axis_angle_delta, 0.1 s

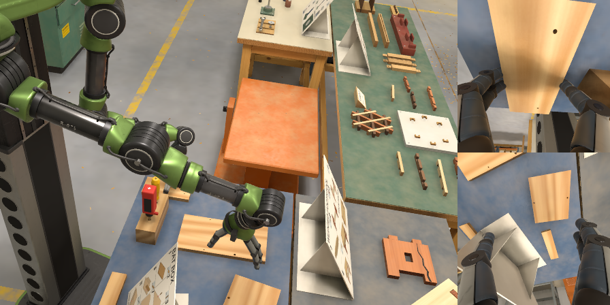R 677 -76 1043, 0 0 -100, 100 0 0, 126, tips 0 -75 146, 12 74 147, -12 74 147. L 267 290 798, -18 -4 -98, 25 -97 0, 84, tips 0 49 145, 12 -52 146, -12 -52 146. Base. Camera 886 -892 2108, -24 73 -64, 92 38 9

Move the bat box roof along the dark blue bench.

right position: 0.0 0.0 0.0; rotation: 0.25 -0.91 -0.33 0.1
left position: 0.0 0.0 0.7; rotation: -1.00 0.01 0.00 0.3; gripper: 6.9; thumb: 0.0 -4.0 -0.8; index: 0.0 3.5 -0.4; middle: 0.0 3.5 -0.4
